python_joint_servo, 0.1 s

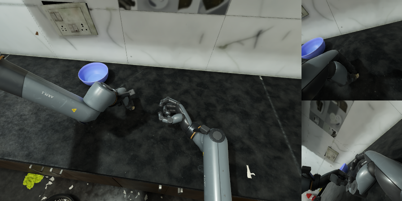R joints -3 14 3 101 98 -54 10, 538 -118 92, 0 100 1, 100 0 0, 7, tips 17 30 108, 25 63 109, 6 44 75, -13 40 67. L joints 97 40 -126 106 37 -41 149, 578 11 37, -1 -34 -94, -94 -32 13, 0, tips 16 -40 123, 24 -53 125, 6 -44 70, -13 -40 62. Torso joints 674. Camera 211 -139 584, 60 9 -80, 14 -99 -1
right.servo_j([-0.051, 0.238, 0.045, 1.759, 1.715, -0.948, 0.179])
right.gripper.move(0.007)
right.move_thumb(0.017, 0.030, 0.108)
right.move_index(0.025, 0.063, 0.109)
right.move_middle(0.006, 0.044, 0.075)
right.move_ring(-0.013, 0.040, 0.067)
left.servo_j([1.694, 0.691, -2.202, 1.852, 0.646, -0.723, 2.592])
left.gripper.move(0.000)
left.move_thumb(0.016, -0.040, 0.123)
left.move_index(0.024, -0.053, 0.125)
left.move_middle(0.006, -0.044, 0.070)
left.move_ring(-0.013, -0.040, 0.062)
torso.move(0.674)

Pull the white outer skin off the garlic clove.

right.move_index(0.025, 0.062, 0.109)
left.servo_j([1.692, 0.695, -2.200, 1.854, 0.638, -0.724, 2.596])
left.move_thumb(0.018, -0.044, 0.122)
left.move_index(0.024, -0.049, 0.123)
